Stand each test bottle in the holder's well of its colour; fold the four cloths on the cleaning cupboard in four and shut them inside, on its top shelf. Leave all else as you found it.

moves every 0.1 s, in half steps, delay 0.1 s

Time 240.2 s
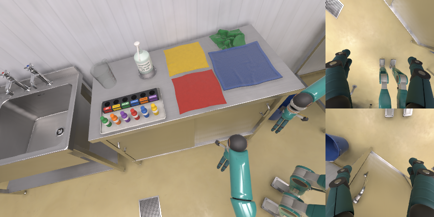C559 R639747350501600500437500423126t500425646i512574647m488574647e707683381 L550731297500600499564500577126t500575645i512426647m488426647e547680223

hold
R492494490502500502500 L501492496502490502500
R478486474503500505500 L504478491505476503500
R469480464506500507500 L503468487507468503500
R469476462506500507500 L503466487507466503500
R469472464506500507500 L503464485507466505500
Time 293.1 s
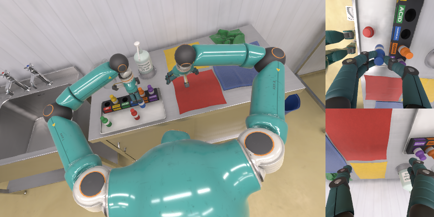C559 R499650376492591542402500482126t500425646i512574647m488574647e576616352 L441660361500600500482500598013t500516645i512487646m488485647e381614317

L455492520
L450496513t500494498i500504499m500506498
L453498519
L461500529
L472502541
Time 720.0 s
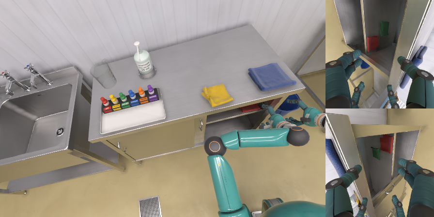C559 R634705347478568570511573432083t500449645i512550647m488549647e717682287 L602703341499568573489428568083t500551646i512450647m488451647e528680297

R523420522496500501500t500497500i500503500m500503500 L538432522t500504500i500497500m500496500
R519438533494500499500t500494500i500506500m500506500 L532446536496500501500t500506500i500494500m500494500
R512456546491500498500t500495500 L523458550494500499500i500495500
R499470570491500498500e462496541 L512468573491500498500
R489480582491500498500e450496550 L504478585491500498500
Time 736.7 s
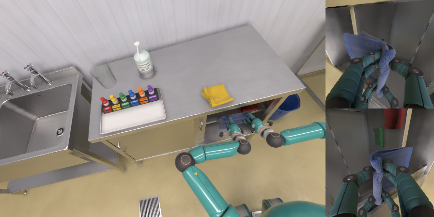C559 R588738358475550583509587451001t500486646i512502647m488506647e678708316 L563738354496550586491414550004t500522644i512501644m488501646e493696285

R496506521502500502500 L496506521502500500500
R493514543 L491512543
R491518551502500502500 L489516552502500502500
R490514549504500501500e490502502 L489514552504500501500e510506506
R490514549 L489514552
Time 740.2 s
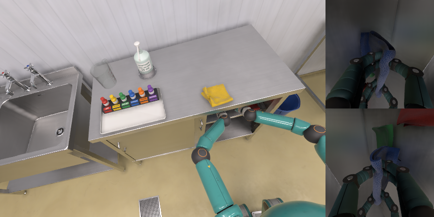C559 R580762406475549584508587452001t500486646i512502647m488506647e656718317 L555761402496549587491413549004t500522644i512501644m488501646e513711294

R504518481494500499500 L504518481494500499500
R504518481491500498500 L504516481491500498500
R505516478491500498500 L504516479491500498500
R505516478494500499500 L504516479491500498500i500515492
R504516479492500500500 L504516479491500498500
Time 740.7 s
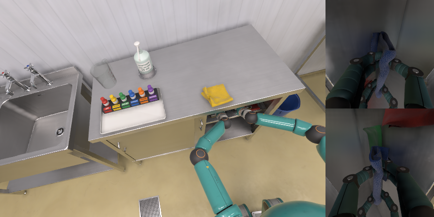C559 R581767401475554580510584446001t500486646i512502647m488506647e658719317 L556766396497555583490417555004t500522644i512501644m488501646e511711293

R503514477491500498500 L503514477494500499500
R505512476491500498500 L505512476494500499500i500516491
R505512476492500500500 L505510476491500498500
R505510478494500499500 L505510476491500498500
R505510474493500497500 L503510477493498497500
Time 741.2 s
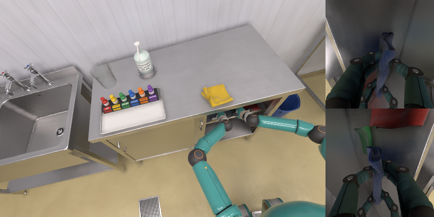C559 R582770394476560576510579440000t500487646i512502647m488506647e661719317 L557770390498561579490421561004t500522644i512501645m488501646e508711292

R505510474493500497500e508492500 L503510477493500497500
R505510476494502499500 L505510474494500499500
R505508476494502499500 L505508474494500499500
R505510476492500500500 L505508476494500499500e494492499
R503504485 L503504485496500499500
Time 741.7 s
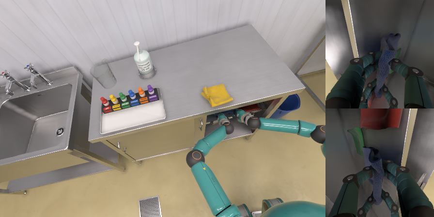C559 R583773387477565572511576435000t500487646i512502647m488506647e664719316 L558773383498566575489425565004t500522644i512501645m488501646e506711291

hold
hold
R500500500
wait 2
R500494492500500498500t500525487i500482490m500482490 L500496492t500480492i500512493m500514491
R503490485t500509494i500499496m500497496 L501492485498500500500t500490497i500496499m500497498
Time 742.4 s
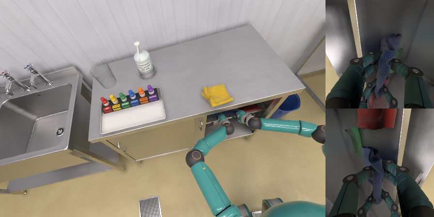C559 R584773386477566571511575434000t500487646i512502647m488506647e665719316 L558773382498567574488426566004t500522644i512501645m488501646e505710291

R504492489500500498500t500491499i500517499m500515499 L499492488t500502501i500480501m500482500
R501498496t500484500i500519500m500520500 Lt500508502i500474502m500478501
Rt500482501i500525500m500521500 L500500500t500510502i500474501m500475500
Rt500489500i500516500m500513500 Li500484501m500481500
Rt500496500i500508500m500505500 Lt500502500i500494500m500491500
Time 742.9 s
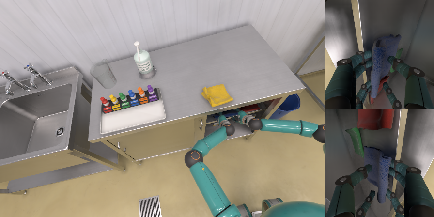C559 R584772384477567571512574434036t500472646i512524646m488527647e666718316 L558772380498567574489426567036t500529646i512474646m488477646e504709291

Rm500499500 Lm500498500
Rt500501500m500499500 Li500501500
Rm500499500
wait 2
R503500485 L505500485
R506502470 L508502472
R507502466 L507502468498500500500
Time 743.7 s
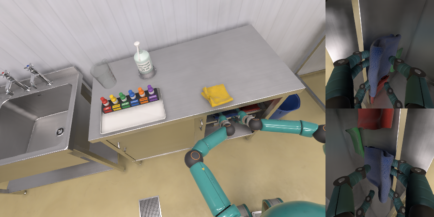C559 R584772383477567571512574434041t500471645i512528646m488528647e666718316 L559772378498567574489426567041t500529645i512472647m488471646e504709291

R506502470498500500500 L505502468
R504500472 L504500471
R505500474 L505500474
R505500474498500500500 L505500476498500498500e493494497
R505500478 L505498478e496490499
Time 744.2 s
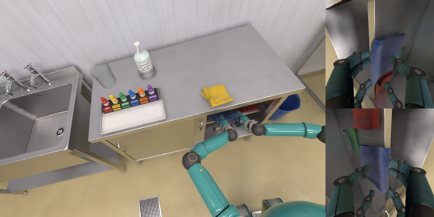C559 R586772374477567570512574434041t500471645i512528646m488528647e670719315 L560772370498568573489427567041t500529645i512472647m488471646e500710289

R505490478496500499500 L504490479496500499500
R504480481 L504482481
R501474487496500499500 L503476487496500499500
R501474494494500499500 L503474493494500499500
R500474500 L498472500
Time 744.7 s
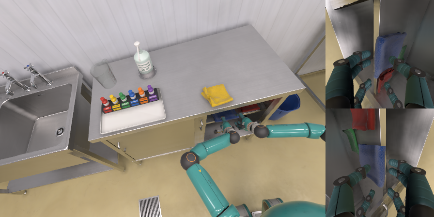C559 R587769369477569568512572431041t500471645i512528646m488528647e672716315 L561769365499570571488429570041t500529645i512472647m488471646e499706288

R499476504496500499500 L499474504496500499500
R496476511496500499500 L498476511496500499500
R496474517496500499500 L498474517496500499500
R496474521496500499500 L497474523496500499500
R495474526 L495476526496500499500
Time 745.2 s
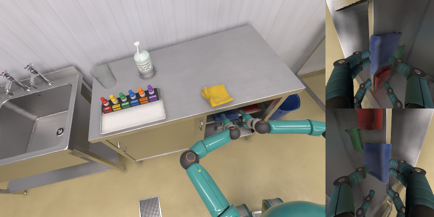C559 R586762371478573565513568428041t500471645i512528646m488528647e672712317 L561762367499573568487432573041t500529645i512472647m488471646e499702289

R498484517498500500500 L498484517
hold
hold
R500500500
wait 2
R526496498502500500500 L505510511500496502500t500495500i500505500m500504500
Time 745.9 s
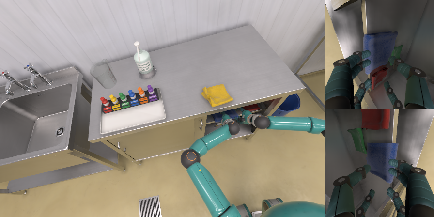C559 R586759374478574564513567427041t500471645i512528646m488528647e670709317 L560758370500575567487434574041t500529645i512472647m488471646e500700289

R552492495504500499500 L510518525501494504500
R562490493504500501500 L516522533501494504500t500495500i500505500m500504500e542510522
R557490489504500501500 L516520535503492503500t500496500i500505500m500504500e546508521
R552488486 L518518535503492503500t500497500m500504500
R550486485504500499500 L518518537501492504500t500497499m500502500
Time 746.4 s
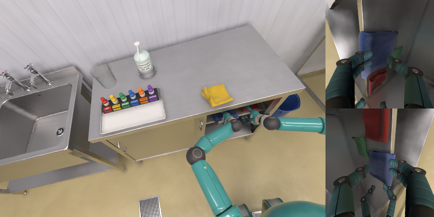C559 R597756373478572566512569429041t500471645i512528646m488528647e682708314 L563763377494574567485433573030t500524645i512477647m488476646e508702293

R547488481504500501500 L519520541501492504500t500488496i500508497m500508498
R543486480504500501500 L520518545499492504500t500493500i500507500m500506500
R540484479504500501500 L522518546497492503500t500493501i500504500m500510500
R538484479504500501500 L523516548497492503500t500500502i500502501m500502501
R534484478504500501500 L523514550497492503500t500498501i500504501m500503501
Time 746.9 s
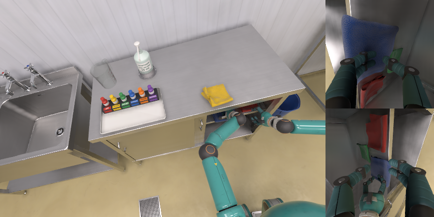C559 R610752368478569569512572432041t500471645i512528646m488528647e695704308 L568768388487574566482433572013t500514645i512485646m488484646e524707298

R532484479504500501500 L523512548498492502500m500503500
R521490485 L515508531t500495498i500503499m500504499
L505504513t500485494i500510496m500511496
L497500503500500500500t500499500i500502500m500501500
Lt500497499i500504499m500503499
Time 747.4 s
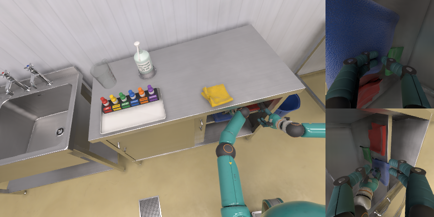C559 R616749363477566571511574434041t500471645i512528646m488528647e702702304 L573771397482575563480434572001t500508644i512490645m488490645e544711298

Lt500508503i500496502m500496502
L500500500t500505502
L500508500
L502516500
L502522502
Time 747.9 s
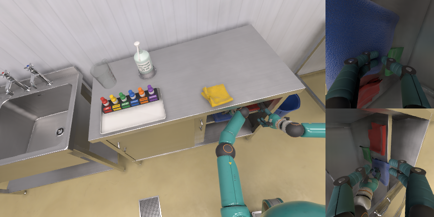C559 R616749363477567571511574434041t500471645i512528646m488528647e702702304 L573771397482575563480434573005t500511645i512490646m488489646e544711298

L502522502500498500500
L502516500
hold
hold
hold
Lm500498501
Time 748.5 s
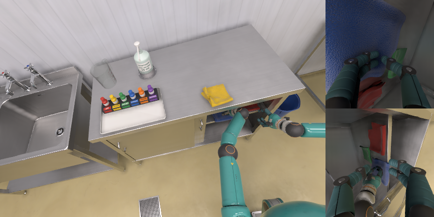C559 R616749363477567571511574434041t500471645i512528646m488528647e702702304 L573775397482575563479434572004t500512645i512490646m488490646e547714298

hold
L500504500i500498501
Lm500497501
Li500497501
hold
Lm500496502
hold
L491502498i500497501
L479504496
L470504494i500497501
L468504495
L469504497
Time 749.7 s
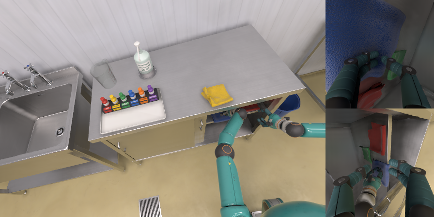C559 R616749363477567571511574434041t500471645i512528646m488528647e702702304 L570775397482575563479434572005t500512645i512489647m488489647e542713298

L469504499
L467504501i500497501
L468504503
L468504505m500497500
L467504507
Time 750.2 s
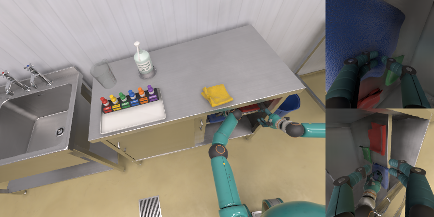C559 R616749363477567571511574434041t500471645i512528646m488528647e702702304 L563775397482575563479434572006t500512645i512489647m488489647e534713298

L469504507
L469504507m500497501
L467504507
L467504507
L468504505
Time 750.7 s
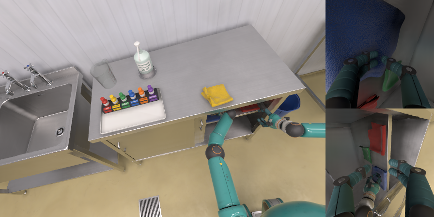C559 R616749363477567571511574434041t500471645i512528646m488528647e702702304 L555775399482575563479434572006t500512645i512489647m488489646e531713298

L468504505
L467504507i500498500
L467504507
L469504507
L469504507
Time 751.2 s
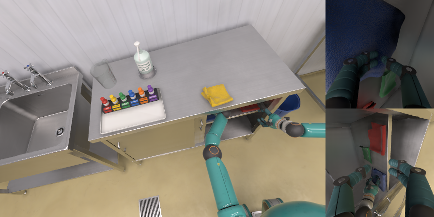C559 R616749363477567571511574434041t500471645i512528646m488528647e702702304 L547775400482575563479434572006t500512645i512489646m488489646e527713297

L476504503m500498501
Li500499501
hold
L498504500
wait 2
Lm500498501
hold
L494504501
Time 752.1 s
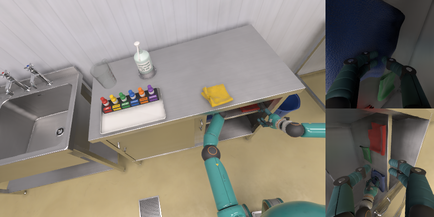C559 R616749363477567571511574434041t500471645i512528646m488528647e702702304 L543775401482575563479434572006t500512645i512489647m488489647e526713297

L489504505
L483504506
L483506506
L483504506i500499501
L485504507
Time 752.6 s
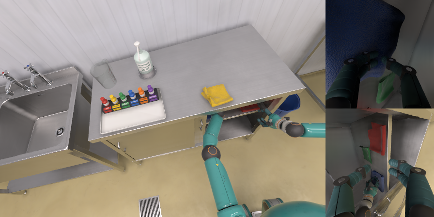C559 R616749363477567571511574434041t500471645i512528646m488528647e702702304 L540775403482575563479434572006t500512645i512489647m488489647e526713297

L489504505m500498501
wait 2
Lm500498501
Li500499500
hold
L505504495
L514504491i500498500
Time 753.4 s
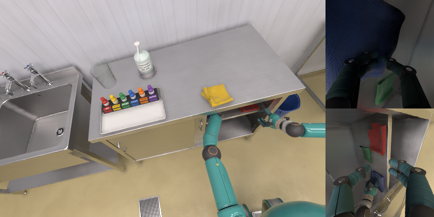C559 R616749363477567571511574434041t500471645i512528646m488528647e702702304 L539775403482575563479434572005t500512645i512490647m488489647e527714297

L520504487
L524504487
L524504487i500497501
L524504487m500497501
L522504489
